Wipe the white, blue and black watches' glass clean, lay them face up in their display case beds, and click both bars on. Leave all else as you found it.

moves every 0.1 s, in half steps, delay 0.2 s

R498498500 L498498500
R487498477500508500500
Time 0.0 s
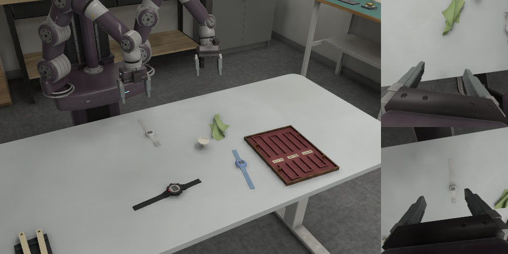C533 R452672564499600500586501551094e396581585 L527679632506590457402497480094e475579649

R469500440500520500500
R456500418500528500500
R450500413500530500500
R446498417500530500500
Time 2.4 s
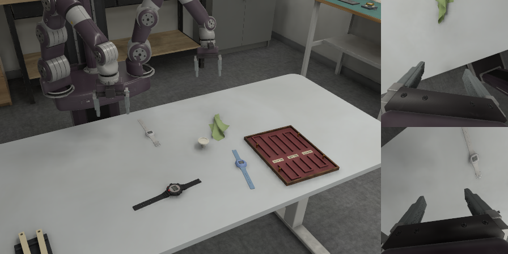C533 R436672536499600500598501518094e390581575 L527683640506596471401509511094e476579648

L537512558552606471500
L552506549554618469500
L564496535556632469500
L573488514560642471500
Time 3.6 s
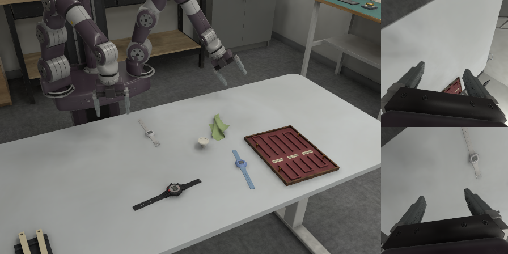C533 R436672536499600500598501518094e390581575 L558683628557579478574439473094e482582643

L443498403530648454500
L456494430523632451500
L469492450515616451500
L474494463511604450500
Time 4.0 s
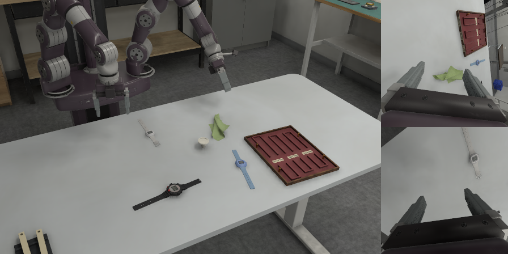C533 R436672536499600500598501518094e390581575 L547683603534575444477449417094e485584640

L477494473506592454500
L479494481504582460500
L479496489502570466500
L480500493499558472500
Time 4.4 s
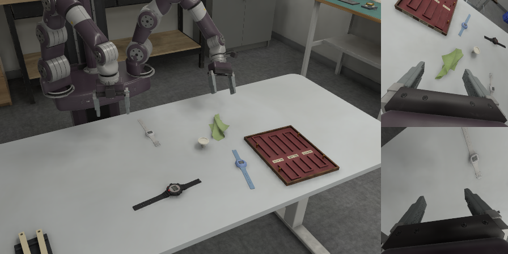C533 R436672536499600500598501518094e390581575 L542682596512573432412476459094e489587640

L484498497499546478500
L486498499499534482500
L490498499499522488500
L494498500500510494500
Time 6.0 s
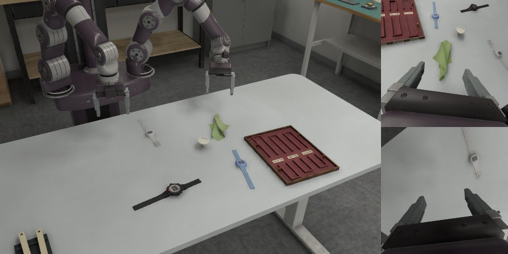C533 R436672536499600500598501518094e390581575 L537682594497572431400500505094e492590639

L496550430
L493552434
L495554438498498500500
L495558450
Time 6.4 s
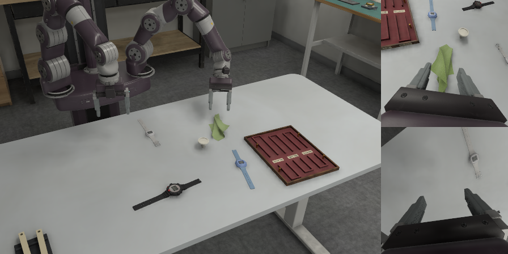C533 R436672536499600500598501518094e390581575 L537694578495572431400500507064e498596631

L494560466
L497548482
L498530496
L496518502
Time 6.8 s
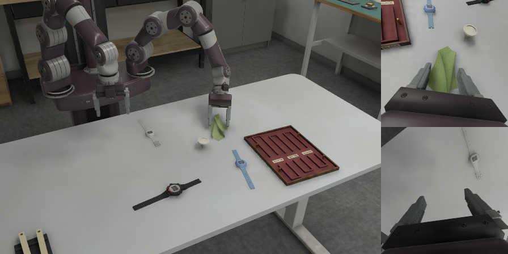C533 R436672536499600500598501518094e390581575 L536707568495572431400499506064e504606622

hold
hold
hold
L496516502504500502490
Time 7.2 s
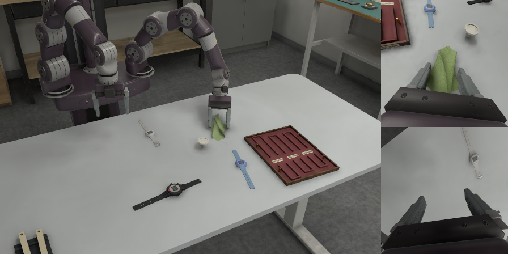C533 R435672536499600500598501518094e390581575 L536707568496571429400501506064e505608622

L496516502504500502490
L496516500504500502490
L496516500504500502490
L496516500502500502490
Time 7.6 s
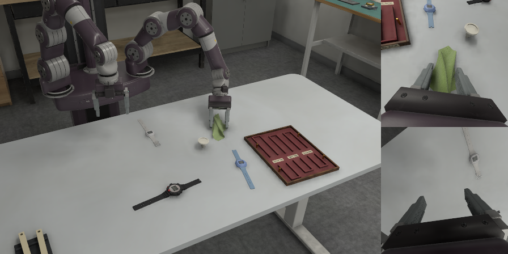C533 R435672536499600500598501518094e390581575 L536707568496571430400501506054e505608622

L496516500502500504490
L496516500504498504490
L494518502504498502490
L494516502504500502490
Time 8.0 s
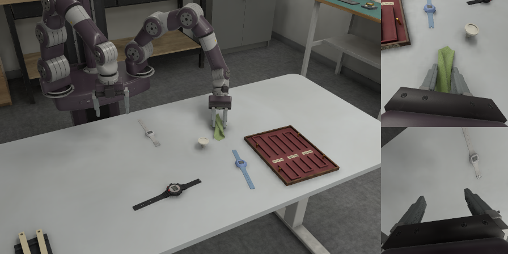C533 R435672536499600500598501518094e390581575 L537707568496571429400501506035e505608622

L494516502504500502490
L494516502502500502490
L494516500502500502492
L494518500504500504492
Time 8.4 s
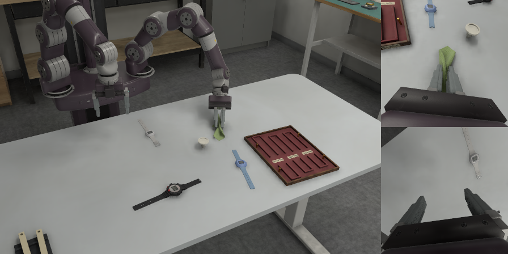C533 R435672536499600500598501518094e390581575 L537707568497571430400501506015e505608622

hold
hold
hold
hold
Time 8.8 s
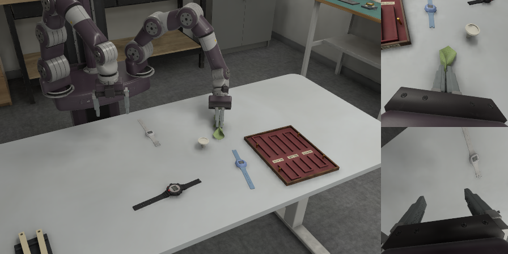C533 R435672536499600500598501518094e390581575 L537707568497571429400501506006e505608622

hold
hold
hold
hold
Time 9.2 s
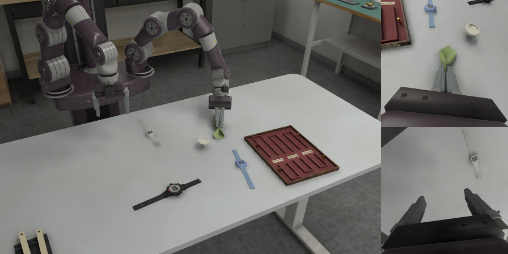C533 R435672536499600500598501518094e390581575 L537707568497571429400501506006e505608622

hold
hold
hold
hold
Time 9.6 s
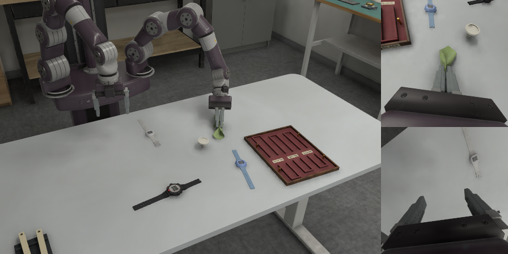C533 R435672536499600500598501518094e390581575 L537707568497571430400501506006e505608622

hold
hold
hold
hold
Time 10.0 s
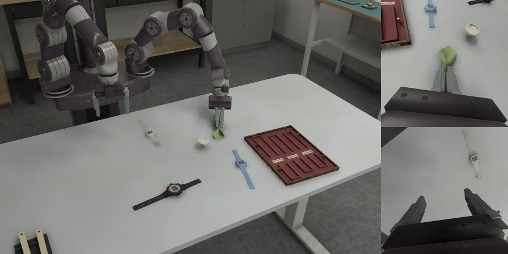C533 R435672536499600500598501518094e390581575 L537707568497571430400501506006e505608622

hold
hold
hold
hold
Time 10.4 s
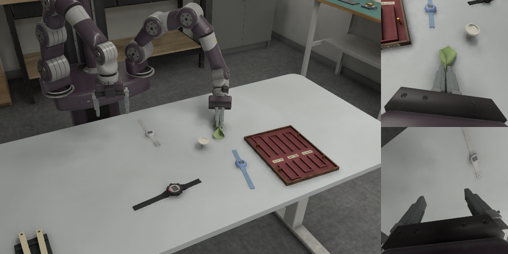C533 R435672536499600500598501518094e390581575 L537707568497571430400501506006e505608622

hold
hold
hold
hold
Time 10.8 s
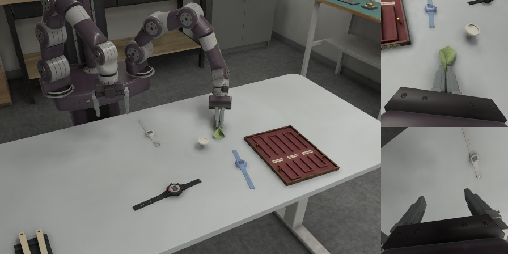C533 R435672536499600500598501518094e390581575 L537707568497571430400501506006e505608622

hold
hold
hold
hold
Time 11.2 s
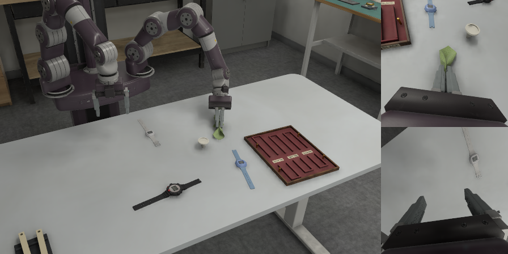C533 R435672536499600500598501518094e390581575 L537707568497571430400501506006e505608622

hold
hold
hold
hold
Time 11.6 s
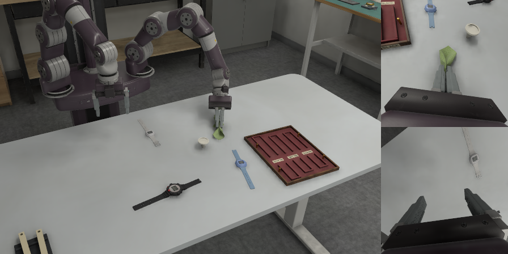C533 R435672536499600500598501518094e390581575 L537707568497571430400501506006e505608622

hold
hold
hold
hold
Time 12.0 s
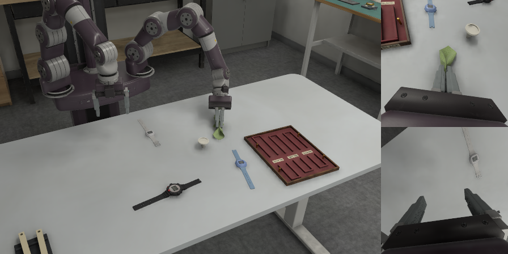C533 R435672536499600500598501518094e390581575 L537707568497571430400501506006e505608622

hold
L494514502
L494494502
L494468500
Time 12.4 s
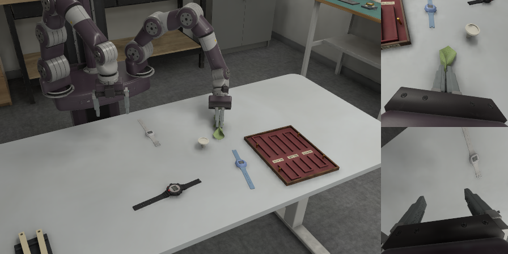C533 R435672536499600500598501518094e390581575 L537707568497571430400501506006e505608622

L498432498
L496412500
L496402496
L499400484500498500500
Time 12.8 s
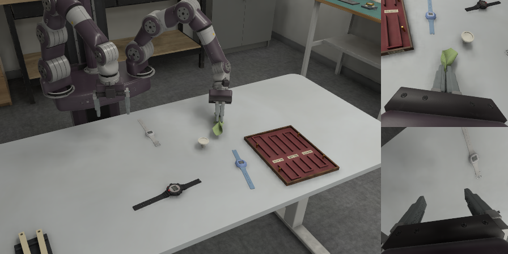C533 R436672536499600501598501518094e390581575 L536698568496572430400500505006e501602623

L500418454498494500500
L502442426496490500500
L503470406496488500500
L503488398496484500500
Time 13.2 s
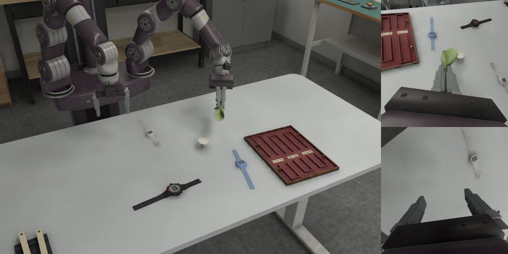C533 R436672536499600500598501518094e390581575 L536679560499571430400500502006e492592624

L503496394494484500500
L501498394494484498500
L503506396494484498500
L503518404494484498500
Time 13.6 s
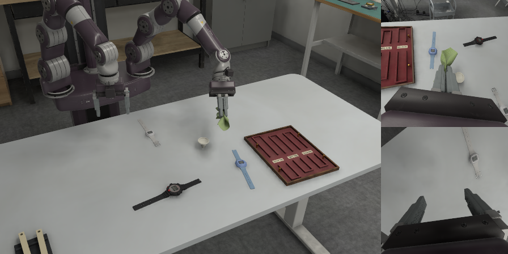C533 R436672536499600500598501518094e390581575 L538677538506569428400499491006e490594614

L501550434494488498500
L500574466
L501552488498496500500
hold
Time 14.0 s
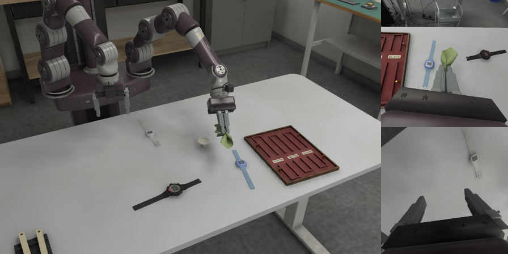C533 R436672536499600500598501518094e390581575 L538685520513567427402500482006e491602602

L498502504
hold
hold
hold
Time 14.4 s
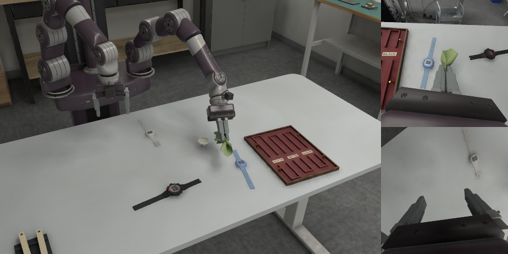C533 R436672536499600500598501518094e390581575 L538689519514567427402499481006e492607599

hold
hold
hold
hold
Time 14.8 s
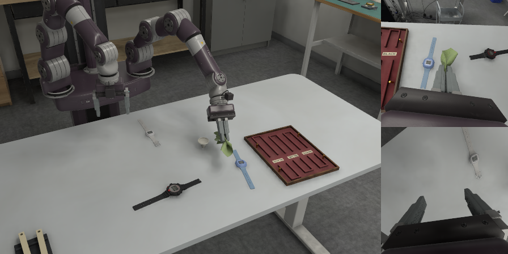C533 R436672536499600501598501518094e390581575 L538689519514567427402499481006e492607599

hold
hold
hold
hold
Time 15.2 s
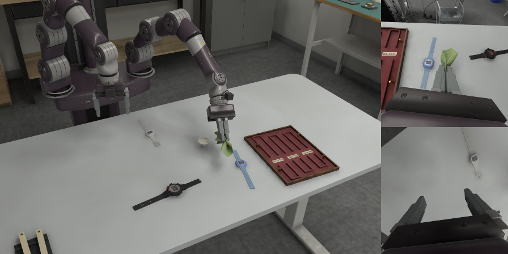C533 R436672536499600501598501518094e390581575 L538689519514567427402499481006e492607599

hold
hold
hold
hold
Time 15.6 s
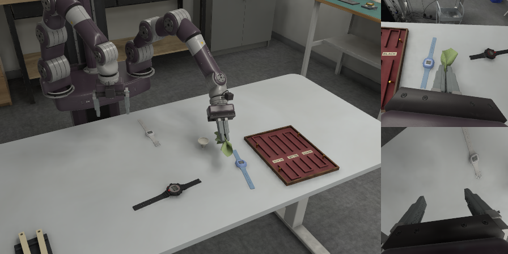C533 R436672536499600501598501518094e390581575 L538689519514567427402499481006e492607599

hold
hold
hold
L527512483
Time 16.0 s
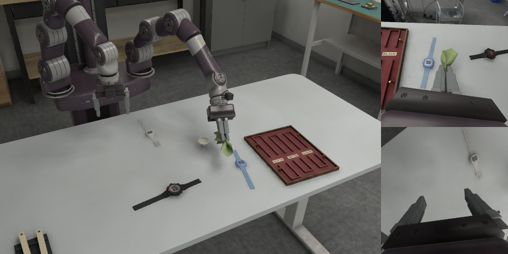C533 R436672536499600501598501518094e390581575 L538689519514567427402499481006e492607599

L556528467500500498500
L566538463
L564536465
L549534475
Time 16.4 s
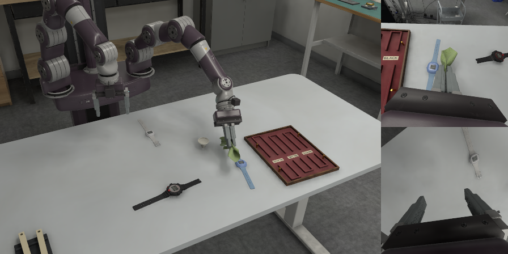C533 R436672536499600500598501518094e390581575 L548695514514567427402500481006e498617595

L533532484
L516528491
L504524494
L499512490
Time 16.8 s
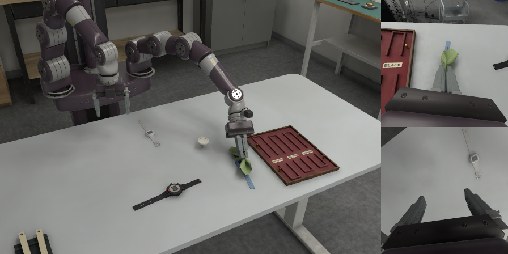C533 R436672536499600500598501518094e390581575 L556702509514567427402500481006e503628593

L493504486
L488504497
L487504513
L491504524
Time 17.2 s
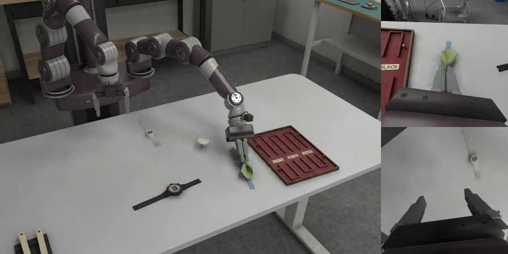C533 R436672536499600500598501518094e390581575 L556704507515567427402500481006e503632591

L497504526
L506504508
L509504490
L507504490
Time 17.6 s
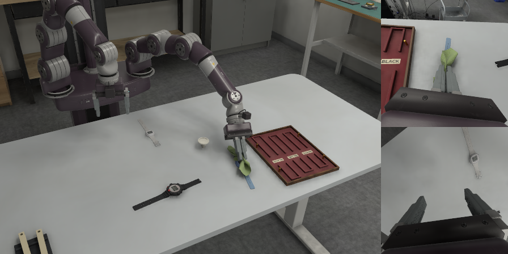C533 R435672536499600501598501518094e390581575 L555704511515566427402500481006e503628593

hold
hold
hold
hold
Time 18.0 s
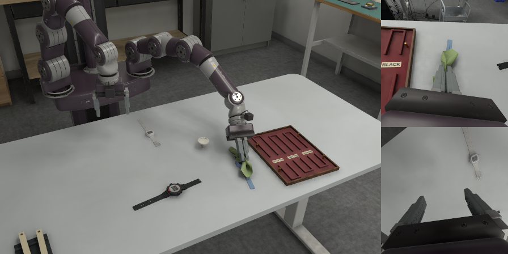C533 R436672536499600501598501518094e390581575 L556704509514567427402500481006e504631592

hold
hold
hold
L497502490
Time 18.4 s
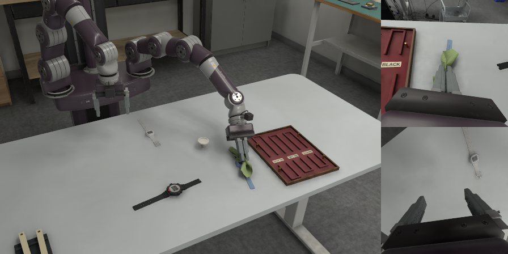C533 R436672536499600501598501518094e390581575 L556704509514566427402500481006e504631592

L493502484
L488502495
L485502513
L491502524
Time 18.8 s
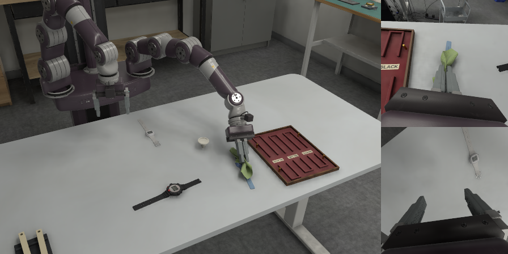C533 R436672536499600501598501518094e390581575 L556704507514567427402500481006e503632591

L499502524
L506502508
L509502490
L503502478
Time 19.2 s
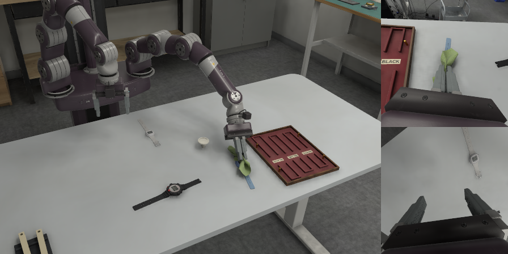C533 R435672536499600501598501518094e390581575 L555704511515566427402500481006e503628593

L495502478
L488502495
L483502513
L487502523
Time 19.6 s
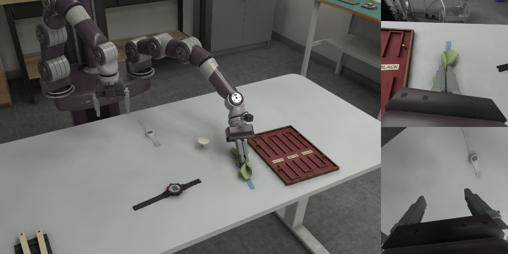C533 R436672536499600500598501518094e390581575 L556704507514567427402500481006e503632591

L495502524
L502502508
L505502490
L499502478
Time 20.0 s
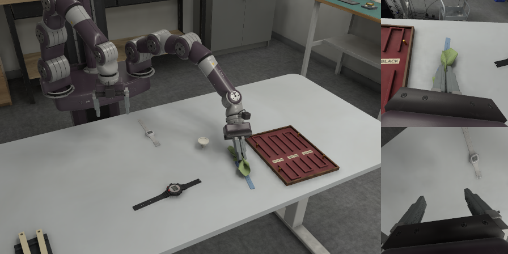C533 R435672536499600501598501518094e390581575 L554704511515566427402500481006e503628593

L491502478
L484502493
L483502513
L489502523
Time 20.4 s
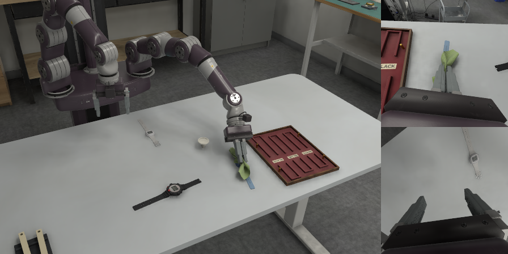C533 R436672536499600500598501518094e390581575 L554704507514567427402500481006e503631591

L495502524
L502502508
L507502488
L503502478
